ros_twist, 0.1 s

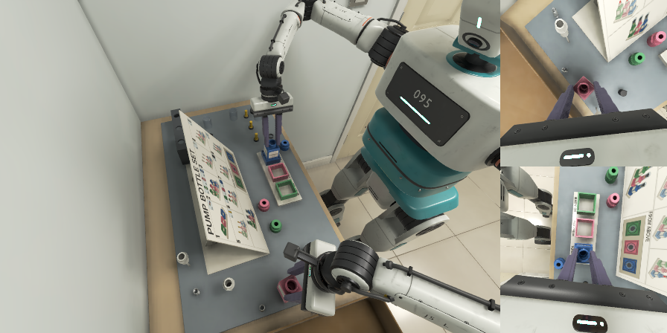R 408 -220 119, 2 26 -97, 100 -7 0, 29. L 522 229 104, 23 -13 -97, -50 -86 0, 50. Base. Camera 645 308 754, -16 -57 -81, -96 30 -1

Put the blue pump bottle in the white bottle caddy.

right_twist: {linear: {x: 0.000, y: 0.000, z: 0.000}, angular: {x: 0.01, y: 0.01, z: 0.09}}
right_gripper: {position: 0.043}
left_twist: {linear: {x: 0.000, y: 0.000, z: 0.000}, angular: {x: 0.00, y: 0.00, z: 0.00}}
left_gripper: {position: 0.023}
cmd_vel: {linear: {x: 0.000, y: 0.000}, angular: {z: 0.00}}
